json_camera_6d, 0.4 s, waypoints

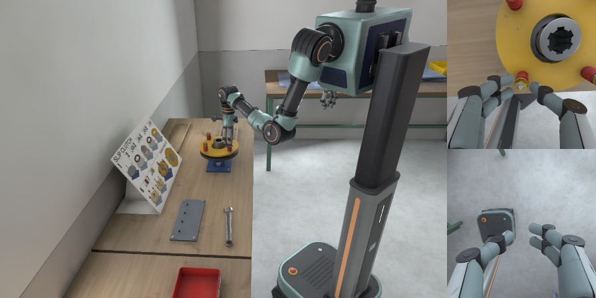R 567 -236 1674, 4 87 50, 79 -33 51, 22, tips 0 -20 145, 12 19 146, -12 19 147. L 29 -32 1445, 4 90 44, 24 -43 87, 23, tips 0 21 145, 12 -19 147, -12 -19 147. Base. Camera 1699, -4 -86 -50
{"right": {"position": [0.567, -0.236, 1.674], "rotation": [-0.606, -0.375, 0.701, 0.794, -0.332, 0.509], "gripper": 0.022, "thumb": [0.000, -0.020, 0.145], "index": [0.012, 0.019, 0.146], "middle": [-0.012, 0.019, 0.147]}, "left": {"position": [0.029, -0.032, 1.445], "rotation": [-0.969, -0.075, 0.234, 0.243, -0.435, 0.867], "gripper": 0.023, "thumb": [0.000, 0.021, 0.145], "index": [0.012, -0.019, 0.147], "middle": [-0.012, -0.019, 0.147]}, "base": [0.000, 0.000, 0.000]}

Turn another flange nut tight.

{"right": {"position": [0.567, -0.236, 1.674], "rotation": [-0.606, -0.375, 0.701, 0.794, -0.332, 0.509], "gripper": 0.022, "thumb": [0.000, -0.020, 0.145], "index": [0.012, 0.018, 0.146], "middle": [-0.012, 0.019, 0.147]}, "left": {"position": [0.028, -0.030, 1.447], "rotation": [-0.969, -0.075, 0.235, 0.244, -0.435, 0.867], "gripper": 0.008, "thumb": [0.000, 0.012, 0.145], "index": [0.012, -0.011, 0.147], "middle": [-0.012, -0.011, 0.147]}, "base": [0.000, 0.000, 0.000]}
